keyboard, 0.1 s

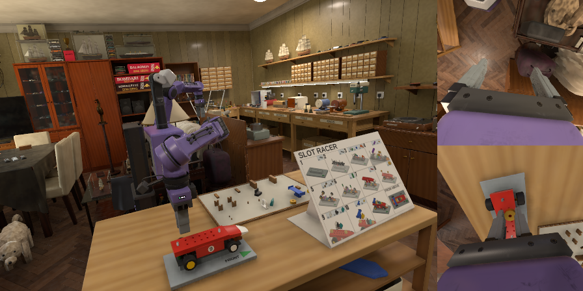R -133 367 588, 0 100 1, -37 -1 93, 22. L -156 204 1831, 0 100 0, -40 0 92, 94. Base. Camera 492, -2 24 97, 100 9 0

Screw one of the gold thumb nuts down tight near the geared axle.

R> a4 f3 s4 x5
